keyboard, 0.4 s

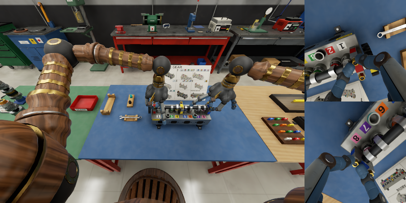R 382 512 407, 0 100 0, 9 0 100, 9, tips 0 -14 178, 130 0 169, 1 14 178, -129 0 169. L 15 511 411, -9 100 0, -91 -8 -41, 8, tips 0 13 179, 130 0 170, 0 -15 179, -130 0 169. Base. Head 10 48. Camera 690, 0 75 66, 100 0 0

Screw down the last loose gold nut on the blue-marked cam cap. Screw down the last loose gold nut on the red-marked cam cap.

R> a1 w1 e34 x9 index -10 0 5 middle -1 0 0 ring 9 0 5 L> e1 x8 index 0 0 -1 ring 10 0 5
